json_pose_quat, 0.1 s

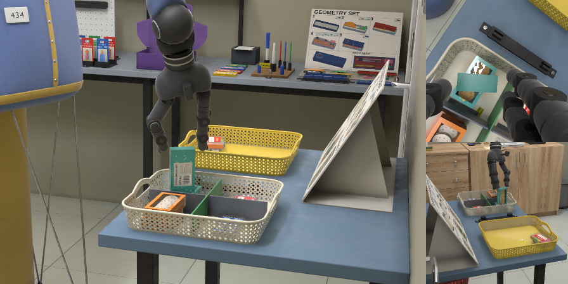R 831 -124 152, -12 38 -92, 62 75 23, 61, tips 0 -65 177, 15 21 190, -15 16 190. Base. Camera 1755 -1227 532, -60 76 -26, 78 62 2
{"arm": {"position": [0.831, -0.124, 0.152], "rotation": [0.121, -0.312, -0.928, -0.163], "gripper": 0.061, "thumb": [0.000, -0.065, 0.177], "index": [0.015, 0.021, 0.190], "middle": [-0.015, 0.016, 0.190]}, "base": [0.000, 0.000, 0.000]}

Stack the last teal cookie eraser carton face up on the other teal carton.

{"arm": {"position": [0.819, -0.113, 0.156], "rotation": [-0.030, -0.304, -0.946, -0.106], "thumb": [0.000, -0.064, 0.177], "index": [0.015, 0.022, 0.190], "middle": [-0.015, 0.021, 0.191]}}
